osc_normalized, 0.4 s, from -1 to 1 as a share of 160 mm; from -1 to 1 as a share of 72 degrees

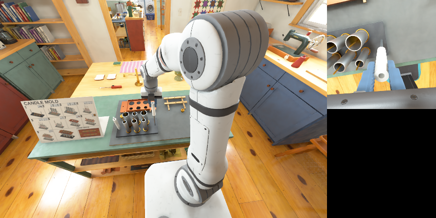R 464 148 249, 0 0 -100, -11 -99 0, 21. Base. Head -7 49. Camera 1 141 739, 65 -8 -75, -12 -99 0

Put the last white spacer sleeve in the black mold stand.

[0.001, 0.000, -0.113, 0.000, 0.000, 0.000, 0.80, 0.000, 0.000, 0.000, 0.000, 0.000]
